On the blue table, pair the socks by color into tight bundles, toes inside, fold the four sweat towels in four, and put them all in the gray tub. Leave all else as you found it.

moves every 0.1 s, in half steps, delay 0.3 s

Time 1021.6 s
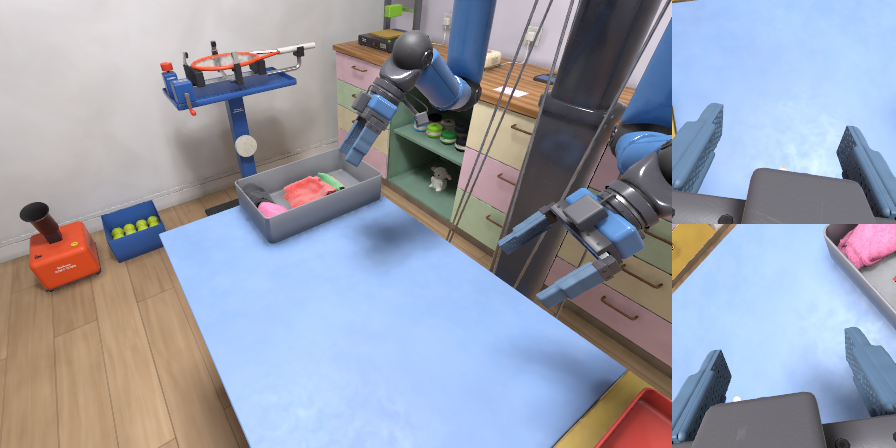C538 R505591419444577470486527595094e581584492 L564596341426567489485500599094e645582413

hold
hold
hold
hold
hold
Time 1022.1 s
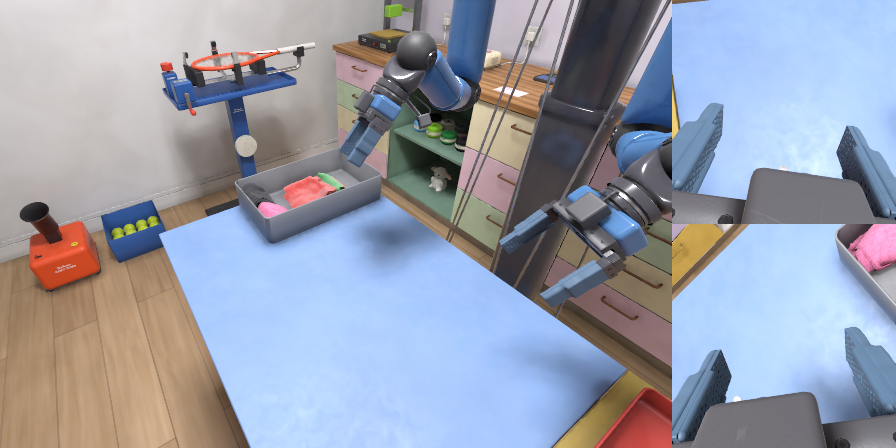C538 R505591418444577469485527595094e581584492 L564596340426567488484500599094e645582413

L500500500
hold
hold
hold
hold
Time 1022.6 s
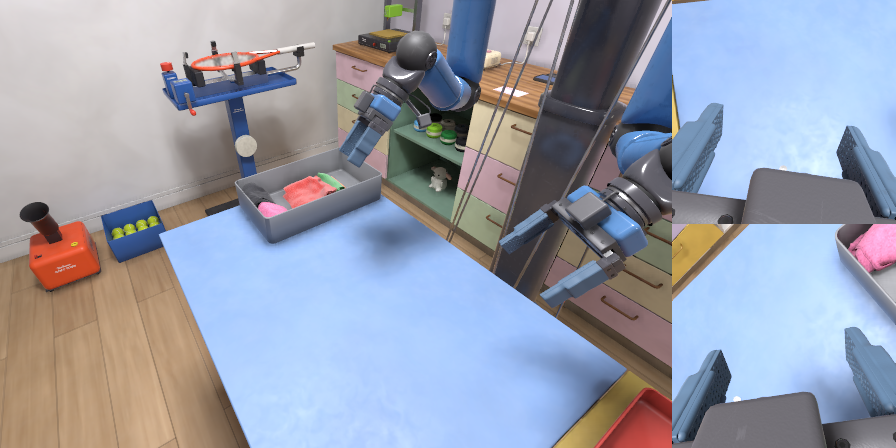C538 R505591418444577469485527595094e581584492 L564596340426567488484500599094e645582413

hold
hold
hold
hold
hold
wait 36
done
